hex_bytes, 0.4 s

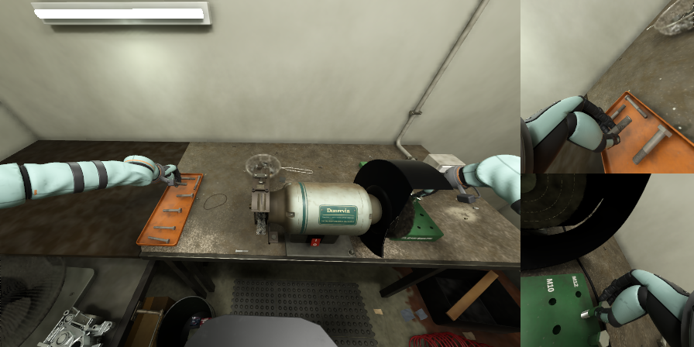R 511 452 386, 2 100 4, -49 -2 87, 10, tips 13 28 104, 18 49 104, 3 53 105. L -330 495 478, 1 99 10, -2 10 -99, 7, tips 12 -29 104, 18 -48 106, 3 -49 105. Base. Head 2 40. Camera 551, 0 68 73, 100 0 0

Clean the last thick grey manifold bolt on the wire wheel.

8287EA8B575C74C802FE58008008008008008008008008009E0A23769A7C7C77ACFFF7F27FF803800800800800800800800800800800800
